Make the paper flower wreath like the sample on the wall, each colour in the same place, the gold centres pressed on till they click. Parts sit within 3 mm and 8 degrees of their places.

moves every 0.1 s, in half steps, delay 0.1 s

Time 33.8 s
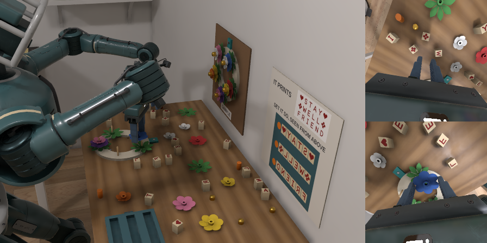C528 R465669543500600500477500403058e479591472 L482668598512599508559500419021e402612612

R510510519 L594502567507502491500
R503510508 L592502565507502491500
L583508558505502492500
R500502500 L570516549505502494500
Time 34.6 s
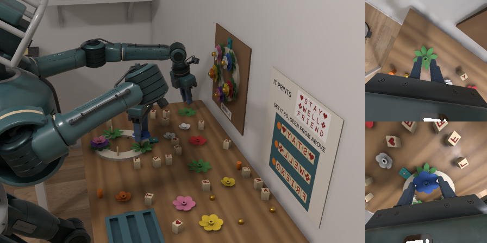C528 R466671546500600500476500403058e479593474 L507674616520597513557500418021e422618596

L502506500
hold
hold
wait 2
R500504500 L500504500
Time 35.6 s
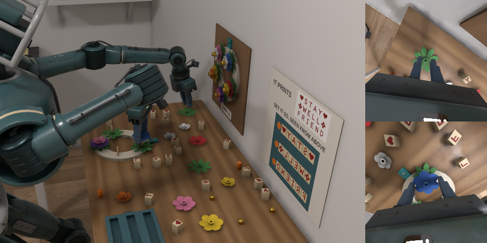C528 R466673545500600500476500403058e479594474 L507678616520597514557500418021e422620597

R500514500 L500522498
R500522500 L500522500500498500500
R500530500 L500520500
R500528500 L500516500
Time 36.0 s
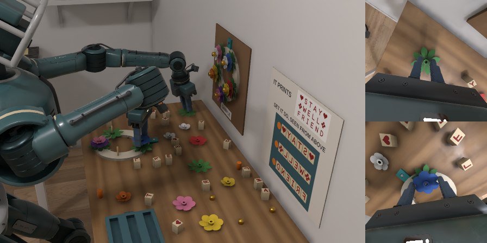C528 R466677545500600500476500403058e479597475 L507682616520597514558500418021e422622596

R500518500 L500510500
R500508500
hold
hold
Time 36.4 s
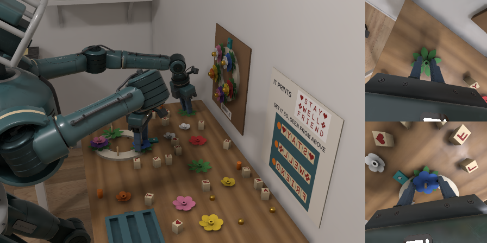C528 R466680545500600500476500403058e480598476 L507683616520597514558500418021e422623596

R500502500500500500508 L500500500500500500488
hold
hold
hold
hold
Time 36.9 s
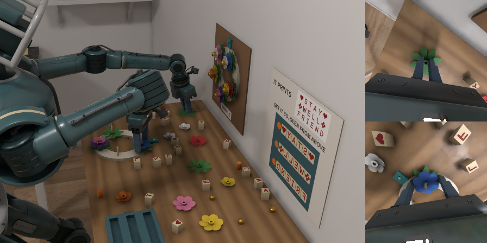C528 R466680545500600500476500403066e480598476 L507683616520597514558500418013e422623596

hold
R500494500 L500496500
R500484500 L500486500
R504466500e500494500 L498466498e498476504
R510448497500496500500e497472488 L496444496
R531448483500492500460 L482436481
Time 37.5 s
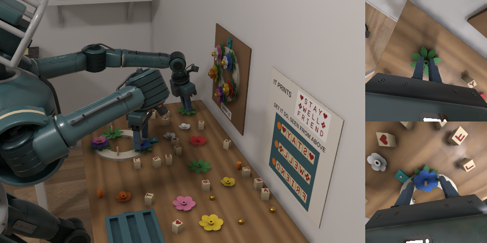C528 R467675545500600500476500403066e479595474 L507678616520597514558500418013e421618597

R558462467500486500460 L463442459
R581482457500480500460 L445460440500498502500
R591494455500478500468 L434482429
R591500455498478500500 L430496425498496500500e449486536
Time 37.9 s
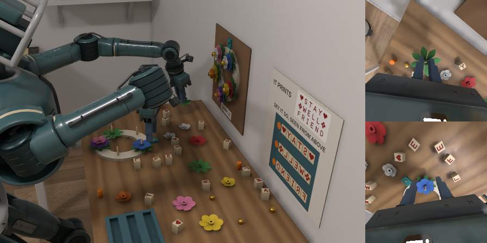C528 R480668538500600501488500401040e484594464 L498667606520597515558501419013e411612606

R590500453498476500500 L428502424e452486530
R590502453500476500500 L428500424498498502500e464486521
R590502453500476498500 L430502423498498502500
R583506457500480498500 L430502423
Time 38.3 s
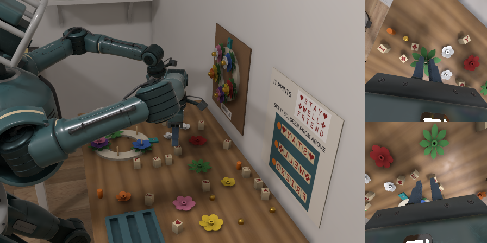C528 R502668527500600500508500400021e487598454 L481667588520597515560500420013e402610612

R571514464500484500500 L428502424500496502500
R554520474500486500500 L434500429
R531528483 L443502438
R513526493500496498500 L452506450e498496500
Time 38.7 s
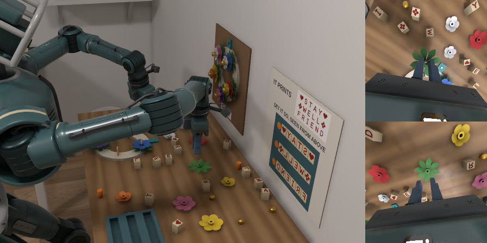C528 R514671521500600500517500402021e489603451 L469667575519597516561500421013e399609613

R504518498 L465508463498498500500e498494500
R502508500 L480510476
R500504500500500500500 L491510491
L498508498
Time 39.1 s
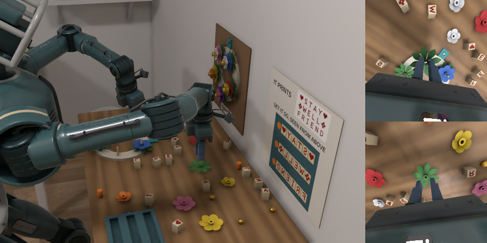C528 R515675521500600500518500402021e489604451 L462669568519597515562500422013e399609613

L500504500
hold
hold
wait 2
L502506500
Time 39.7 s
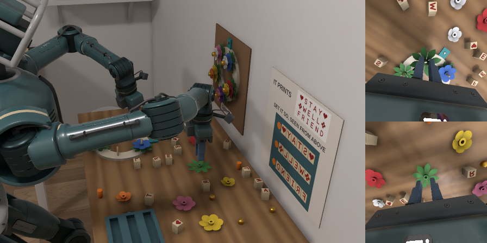C528 R514675521500600500518500402021e489604451 L462670568519597515562500422013e399609613

L502510502
R500504502 L500512502
R500508502e498496504 L500510500
R500514500 L500512500
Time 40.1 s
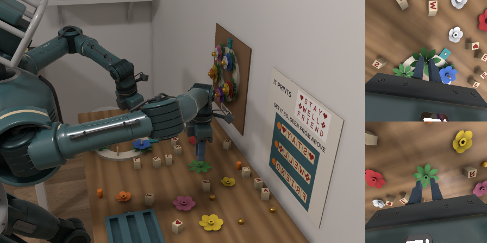C528 R515676521500600500518500402021e489604452 L462672568519597515562500422013e400610613

R500516500 L500514500
R500522500 L500522500
R500524502 L500530500
R500522500 L500530500
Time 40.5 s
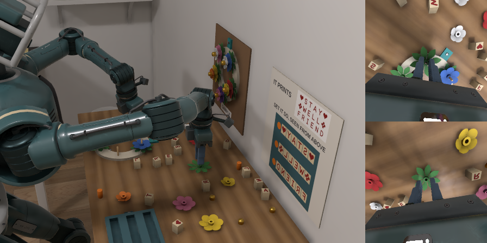C528 R515681521500600500518500402021e489606452 L462677568519597515562500422013e400612613

R500520500 L500528500
R500514500 L500520500
R500510500 L500514500
hold
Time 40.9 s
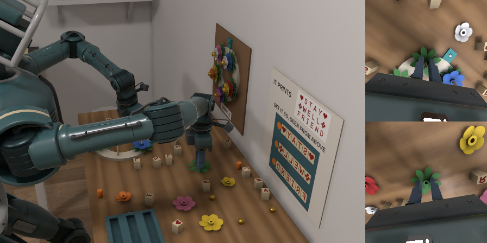C528 R515683521500600500518500402021e490607453 L462681568519597515562500422013e401615613

R500502500
R500500500500500500488 L500502500500500500510
L500502500500500500508
hold
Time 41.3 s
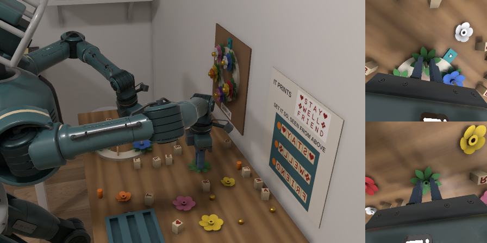C528 R515683521500600500518500402013e490607453 L462681568519597515562500422021e401615613

hold
hold
R500490500 L500492500
R500482500 L500478500
R500476502 L504454502498500502500
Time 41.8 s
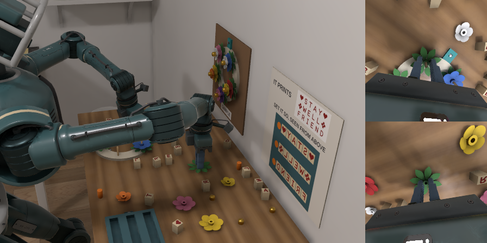C528 R515681521500600500518500402013e490607452 L462679568519597515562500422021e400614613

R500476500 L515438507498498504529
R498470500500502500500 L546448518495494506500e519472486
R492464501 L579470530491492509500
R476456506500504500500 L595486538491490511500
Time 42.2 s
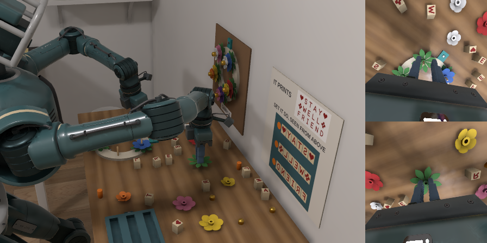C528 R514675521500600500518500402013e489603451 L472669572514598512565499424040e404609610

R457452510500508500500 L597496538489488511500
R427466514500510500500 L597500536489488511500
R405484516500512502500 L595504536491488511500
R393496519498514502500e489472513 L585510533493490509500
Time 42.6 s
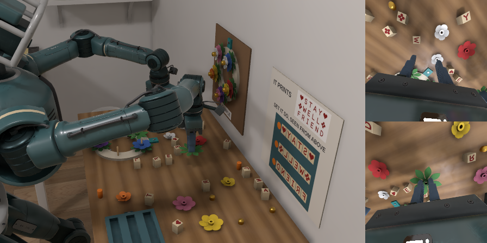C528 R502668523501600500512500401013e488597450 L490668579506600505571500429050e418612600

R389498521500514502500e486468521 L573516530493492507500
R389500521500514500500 L550524520494494504500
R389500519500514500500 L527530510498496502500
R387500521500514502500 L510526505
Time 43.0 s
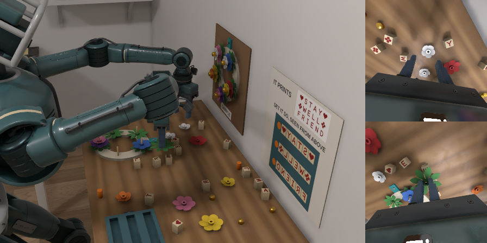C528 R476668528501600500500500400013e484591456 L503672584500600500575500434050e428617589

R389498521500514502500 L504516504
R399500518500512502500 L502508500
R413502515500510500500 L500504500
R435506513500508500500e479486538 L500502500
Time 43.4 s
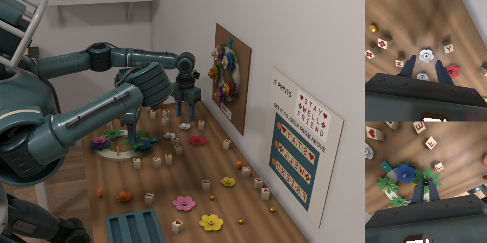C528 R456668531500600500492500400013e480587466 L504675584500600500575500434050e429618588

R455508510
R476510504500502502500
R492510501
R500508500
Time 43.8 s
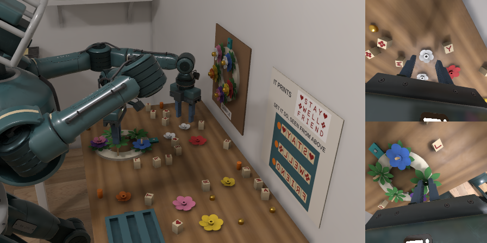C528 R448670533500600500489500401013e478587470 L504675584500600500575500434050e429618588

hold
hold
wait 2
R500504500
R502508500
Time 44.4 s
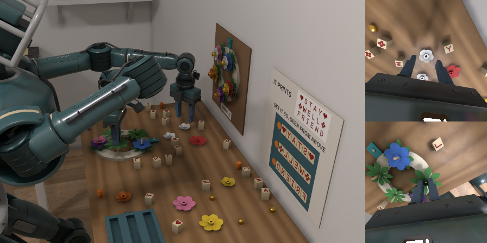C528 R448671533500600500489500401013e478587470 L504675584500600500575500434050e429618588

R502510500 L500504500
R500508500 L500508500
R500510500 L500514500
R500514500 L500518498
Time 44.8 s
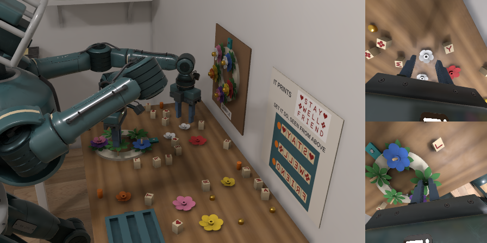C528 R448672533500600500489500401013e478588471 L504676584500600500575500434050e429619588

R500522500 L500522498
R500530500 L498524498
R500530500 L500524500
R500528500 L500520500e504504498
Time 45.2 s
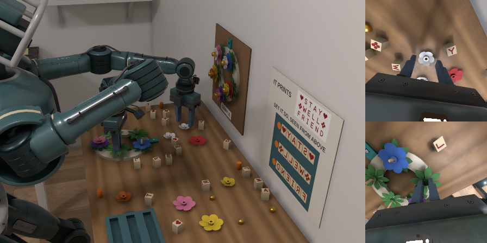C528 R448678533500600500489500401013e479591472 L504681584500600500575500434050e429621588

R500520500 L500516500e502500498
R500514500 L500510500
hold
hold
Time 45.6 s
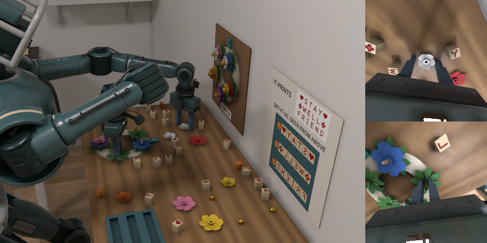C528 R448681533500600500489500401013e479593473 L504684584500600500575500434050e429621588

R500502500500500500510 L500500500500498500488
R500502500500500500508
hold
hold
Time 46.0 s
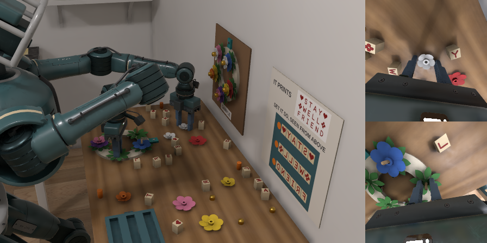C528 R448681533500600500489500401021e479593473 L504684584500600500575500434042e429621588

R500500500 L500498500
R500490500 L500490500
R500476500 L500478500500502500500
R502454496 L498456498500506500500
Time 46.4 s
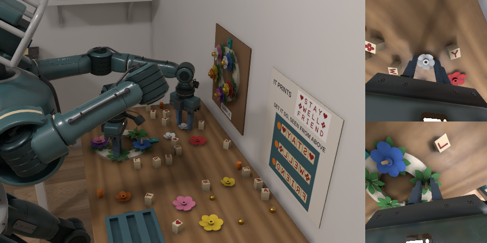C528 R448680533500600500489500401021e479592472 L504682584500600500575500434041e429620588

R511438489500498498540 L493440493500510500500
R533448463500496498540e508468445 L474440472500516500500
R557468437500496498540e517478418 L454448452500522500500
R572486422500494498535e522492404 L441470439500528502500
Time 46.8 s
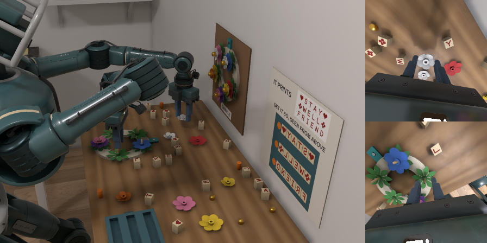C528 R453669528501600500491500400036e481586461 L500671580501600500569500427041e425614594

R576496418500492498500e522502400 L434488431498530502500
R574500420500492498500e516506402 L432500427498530502500
R574502420500494496500e506506405 L430500427498530502500
R574502420498494496500e502512404 L430502425498530502500
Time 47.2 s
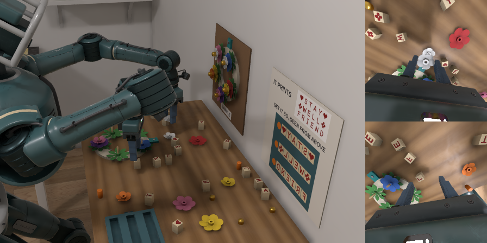C528 R469668510503600501496501400067e484586439 L486668565500600501551500414041e419612600

R574500420498492496500e498520406 L432502427498528500500
R576500418500492496500e490518406 L439502435500524500500
R574500418500492496500 L447502444500520502500
R574500420500492496500 L460506457498514502500
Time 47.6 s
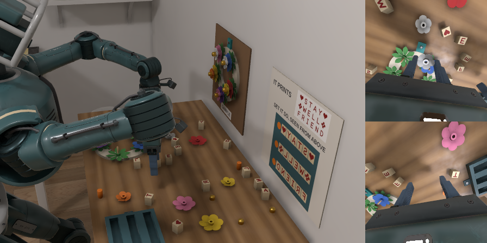C528 R485668493505600501501501400067e482591418 L472668551501600501533500406041e417611601

R574500422500494496500 L474510470498508502500e502498498
R576500422498494496500 L487510485
R576500420498492496500e479540434 L496508494500502500500
R574502420500492496500e477540440 L500508500
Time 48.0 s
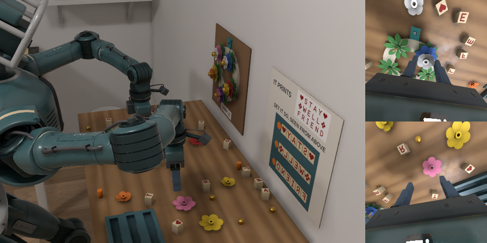C528 R503668473508600501508500400067e478598402 L467670546500600500528500404041e417611601

R572504420500494496500e476528450 L500504500
R566508428500496496500
R555514441500496498500
R537522461498496498500
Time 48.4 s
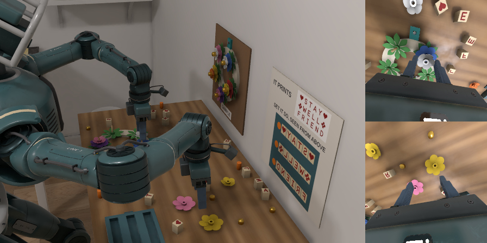C528 R516669459510600502511501401067e473604393 L467670546500600500528500404041e417611601

R520526480e499524492
R507522493
R502514498
R500506500
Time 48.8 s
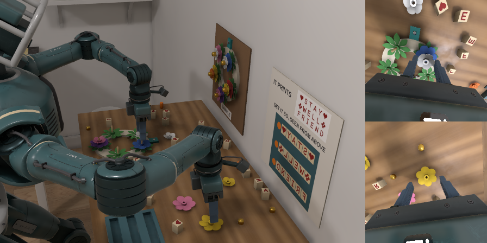C528 R520674455510599501513500401067e473607392 L467671546500600500528500404041e417611601

hold
hold
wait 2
R500504502 L500504498
R500508500 L500508498
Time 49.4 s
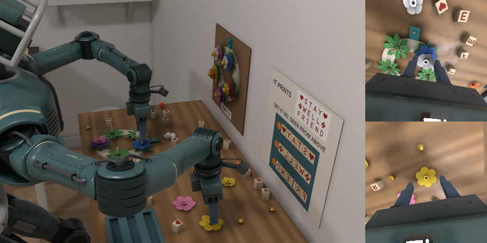C528 R520675455510599501513500401067e473607392 L467671545500600500528500404041e417611601

R500514500 L500510498
R500520500 L500510500
R500524500 L500512500
R502524500 L500514500
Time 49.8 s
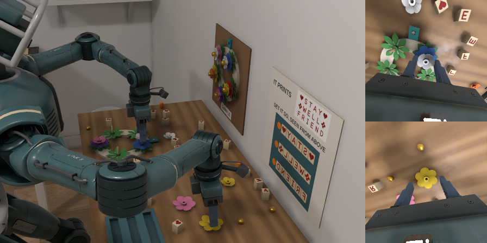C528 R520678455510599501513500401067e474608393 L467673545500600500528500404041e417613601

R502522500 L500516500
R500520500 L500516500
R500516500 L500514500
R500510500 L500512500
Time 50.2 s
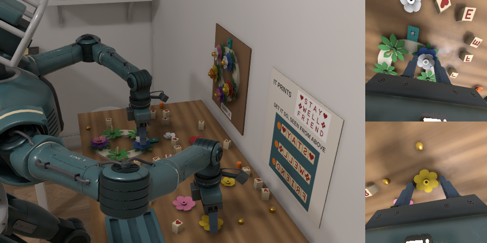C528 R520683455510599501513500401067e475609393 L467676545500600500528500404041e418614601

R500506498
hold
hold
R500500500502500500488 L500502500500500500510
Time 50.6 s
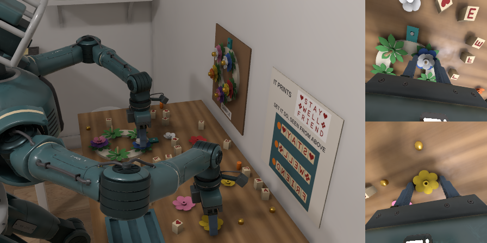C528 R520684455510599501513500401067e475610393 L467677545500600500528500404041e418615601

L500502500500500500507
R500500502500500500500 L500500500
hold
R500498500 L500498500
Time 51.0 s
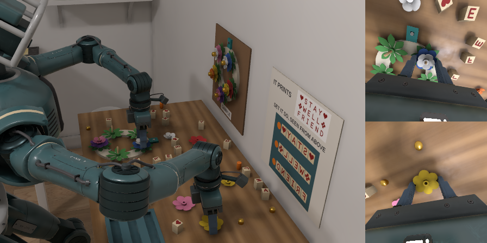C528 R520684455510599501513500401058e475610393 L467677545500600500528500404048e418615601

R500488498 L500490500
R500474500 L500478502
R496454504500498500500 L503464514500492500500
R491440513500494500500 L508456529500482500476
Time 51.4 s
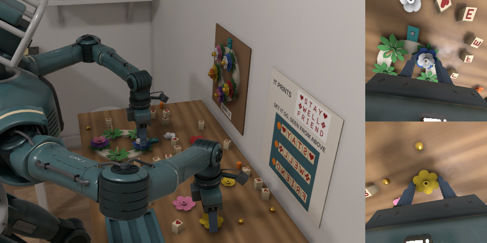C528 R520680455510599501513500401058e474609392 L467674546500600500528500404048e417613601

R473440536500492500500e503472512 L512464551500472500500
R455452564500490500500 L516482569500466500500
R444472579498488500500 L518494577500464500500
R439492583500486500500 L518500573500464500500e475496518
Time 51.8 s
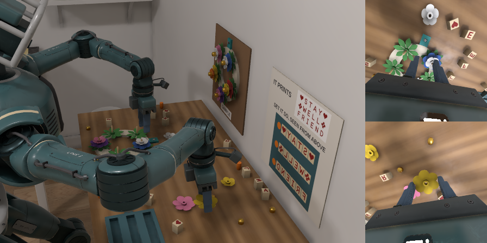C528 R513669465511599502519500402058e476603397 L470668558500600500548500412026e412611606

R437500585500486502500 L517502567500464500500
R437500587500486502500 L517500565502464500500
R437500587500484500500e528478570 L515502565502466500500
R437500585502484500500e524476574 L515500563500466500500
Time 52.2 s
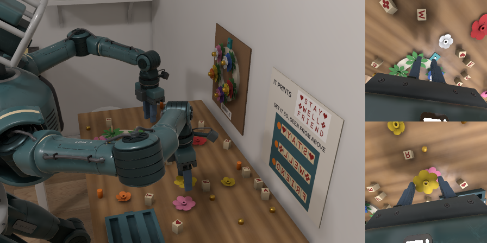C528 R498668486510599502531499405058e483599411 L474668574500600500572500431024e408611608

R437498587502484500500e522482578 L515500563500464500500
R439500587500484502500e519484587 L515500563500464500500
R439500587500484502500 L515502563500464500500
R437500587502484500500 L515500563502464500500
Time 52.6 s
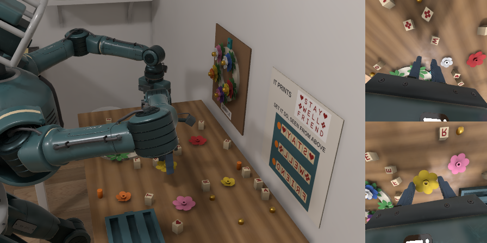C528 R484668505509599504542499409058e487595430 L478668588500600499588500453024e406612610

R437500585502484500500 L515500565502464500500
R439500585500484500500 L517500567500466500500
R439500587500484500500e490492597 L518500569500466500500
R437500587502484500500e484494598 L518502571502466500500
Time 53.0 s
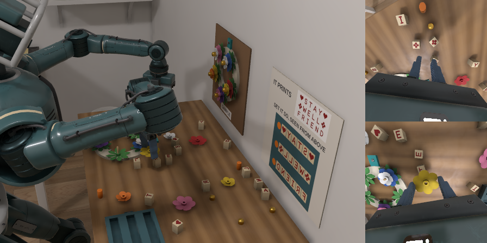C528 R472668521509599505551499414058e487594451 L481668600500600499597500474024e407613609

R437498587502484500500e478500596 L515510567502468500500
R437500587502484500500e474506594 L515518559502472498500
R437500587500484500500e467508591 L509526539500480498500
R439500585500486500500e461510589 L506526522500486500500
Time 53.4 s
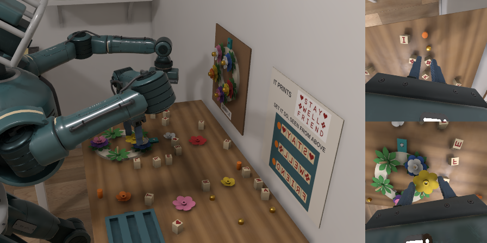C528 R458668540509599506561499421058e481595471 L484671614500600500600500496024e409615608

R437500587502486500500e455512586 L503522508
R439500585502488500500 L500512502502498500500
R444500577502490500500 L500506500
R453502566502490500500
